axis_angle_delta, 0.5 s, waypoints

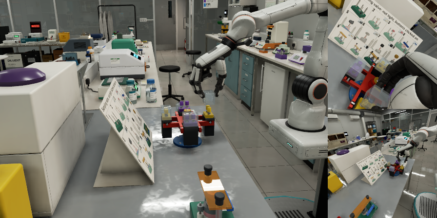R 540 77 1062, 0 1 -100, 100 -4 0, 34, tips 21 38 176, 34 93 178, 9 94 178, -14 61 79, -31 59 72. Base. Camera 839 1198 1374, -10 -94 -31, -99 11 -2

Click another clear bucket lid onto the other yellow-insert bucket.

position: 0.0 -0.1 -2.8; rotation: 0.77 0.64 0.06 0.9; gripper: 1.9; thumb: 0.4 4.0 -1.4; index: -0.4 -2.0 -0.7; middle: -0.1 -2.0 -0.8; ring: 0.0 0.0 0.0; little: 0.1 -0.1 0.0
